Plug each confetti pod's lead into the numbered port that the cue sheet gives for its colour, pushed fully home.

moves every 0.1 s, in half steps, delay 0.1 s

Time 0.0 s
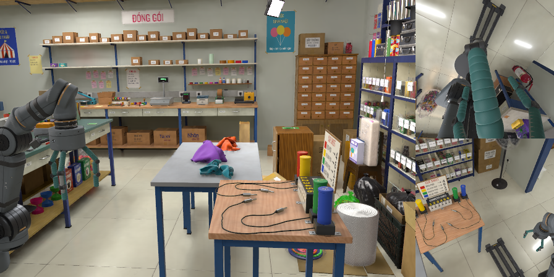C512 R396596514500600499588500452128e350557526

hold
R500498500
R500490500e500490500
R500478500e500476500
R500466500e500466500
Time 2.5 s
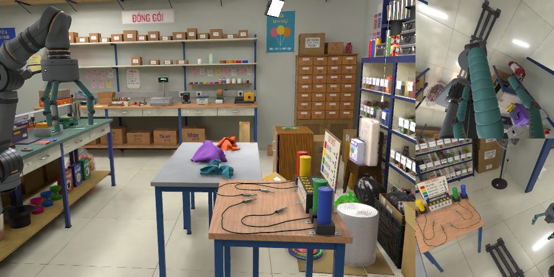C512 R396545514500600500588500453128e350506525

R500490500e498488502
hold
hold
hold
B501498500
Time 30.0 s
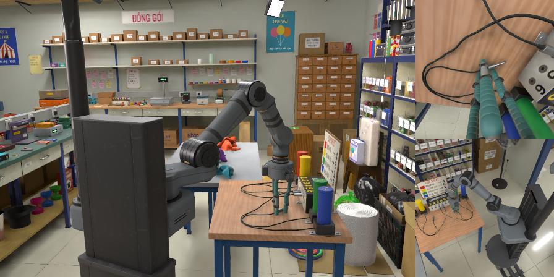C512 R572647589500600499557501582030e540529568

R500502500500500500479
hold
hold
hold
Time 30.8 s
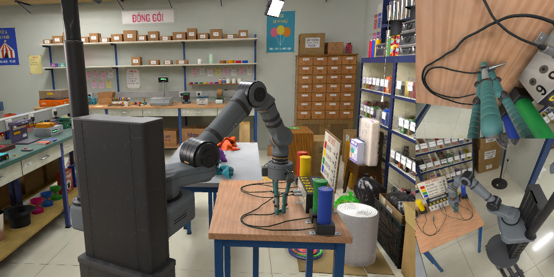C512 R572648589500600499557501582020e540529568

hold
hold
R500490500
R500476500500502500500
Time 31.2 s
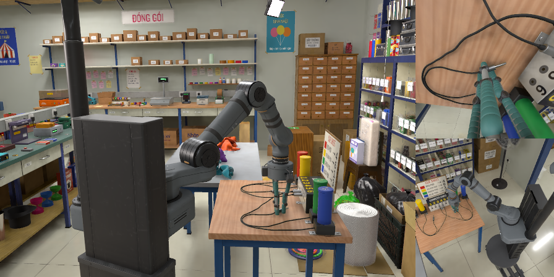C512 R572647589500600499557501582020e540529568

R500452504504510500500
R500434514508518502500
R507440542510526504500
R519458576510532504500
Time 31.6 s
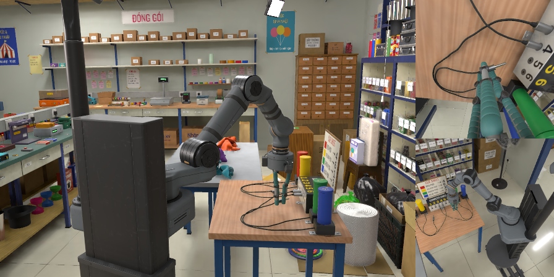C512 R572636591500600504565498576020e536524564

R525480596512534504500
R525494598514534502500
R525500596514536502500
R527500596514536502500
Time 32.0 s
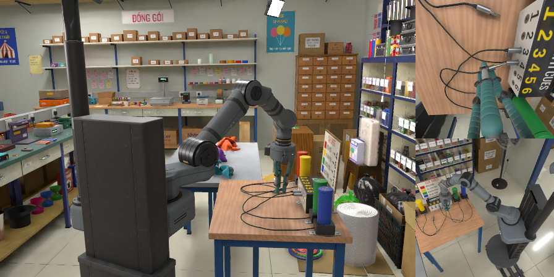C512 R577632611498599512582494557020e537528571

R529502600514534500500
R529504598514532500500
R529518576512528500500
R531532550510520500500
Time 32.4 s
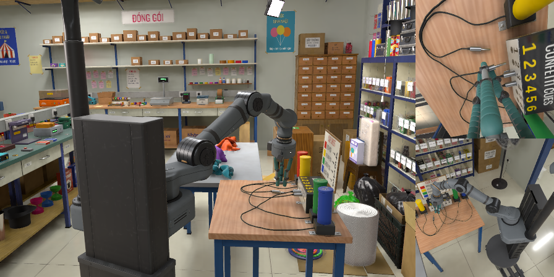C512 R583633632501598521594492534020e539539580

R526532524506512500500
R514522508
R506512502
hold
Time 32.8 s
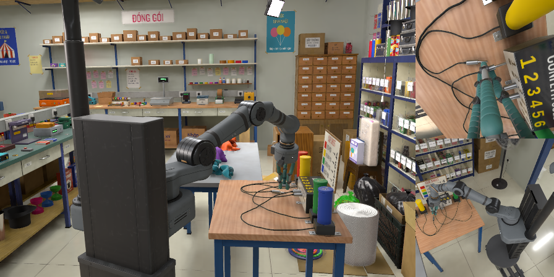C512 R588638636502597524596492526020e542548583

hold
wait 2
R502500498
R506498498
R512498498
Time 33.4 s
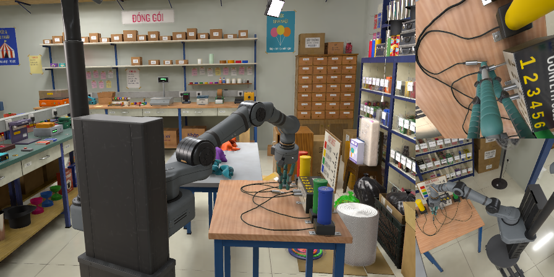C512 R588639636502597524596491526020e543549583

R514500498
R518502498500502496500
R520500498500502492500
R518502498498504484500
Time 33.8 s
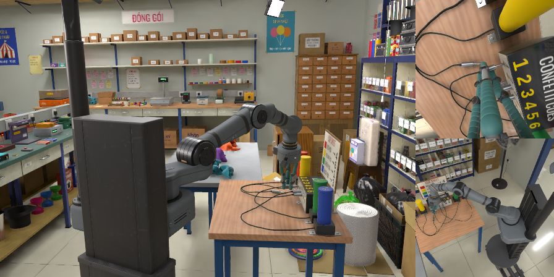C512 R592639636504597524596490525020e544551583

R518502496498506478500
R528498492498504482500
R542498487498502490500
R556498485500502492500
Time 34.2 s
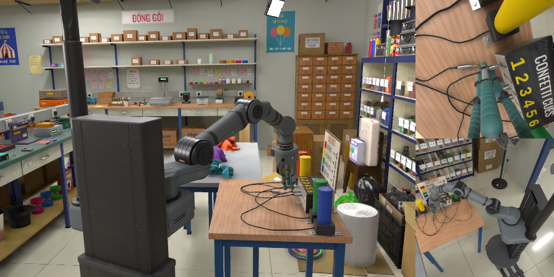C512 R593639636514596522595480524019e541546584

R556500483500502492500
R560500481
R558500481500504490500
R550500481
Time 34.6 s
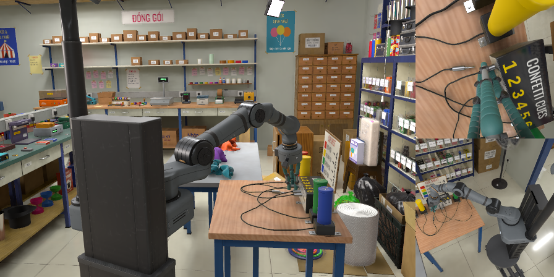C512 R597639635514596523595480524019e543550584

R546500483
R534500487500504492500
R522500492500504496500
R514500496
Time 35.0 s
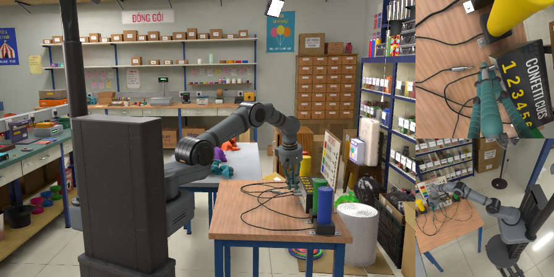C512 R597639635514596523595480524019e543549583

R510502498500502500510
R508502498500502500505
hold
R504500500
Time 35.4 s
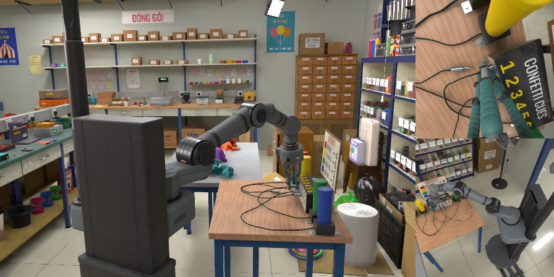C512 R598639635514596523595481523024e543550583

R502500500500500498504
R496500500
R492500500
hold
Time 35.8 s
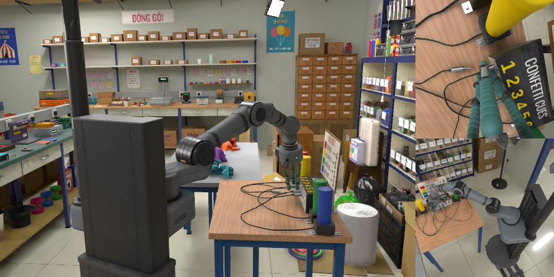C512 R597639635515596523595480523028e543549583

R496500500
hold
hold
hold
R496490498
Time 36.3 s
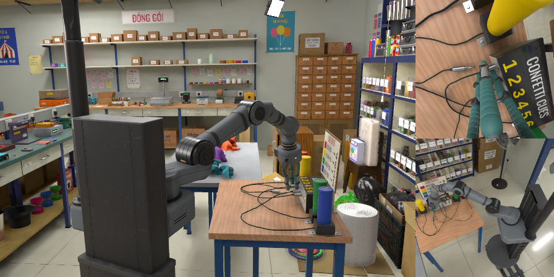C512 R596639635515596523595480523028e542548584

R490478496498500500510
R476464502496506504500
R462456511494512506500
R443468535490518510500
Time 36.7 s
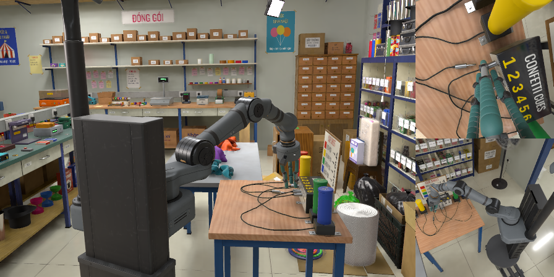C512 R593633635514597521596482520036e538543584

R433488553488524512500
R439510555488524512500
R453522545490520510500
R463530533492516508500
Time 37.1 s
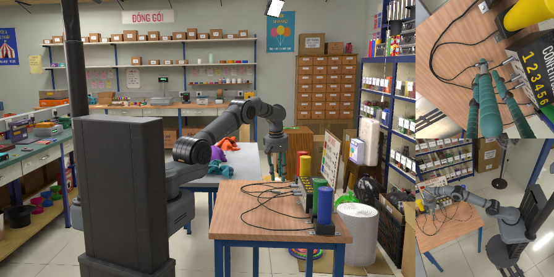C512 R580631645509599511599490505038e533554596

R478542522496510504500
R492550506498504502500
R500538488500502502500
R504522478500500502500
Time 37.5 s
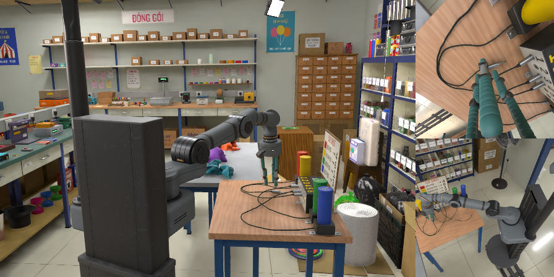C512 R576639649507600507600493499038e532564599

R504508478
R502502486500500500500
R502500492
hold
